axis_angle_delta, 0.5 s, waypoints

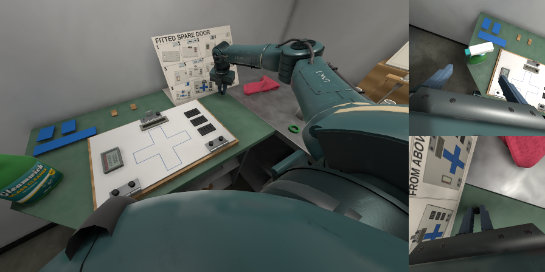R 605 -460 21, 13 -23 -97, -85 -52 1, 15. L 396 302 309, 46 7 -88, 14 -99 -1, 105. Base. Head -31 49. Camera 96 -40 419, 56 -34 -76, -52 -86 0

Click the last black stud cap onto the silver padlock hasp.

right position: -0.1 8.7 5.9; rotation: 0.06 0.02 1.00 4.7; gripper: 0.0
left position: 0.0 0.0 0.0
base: 0.0 0.0 0.0
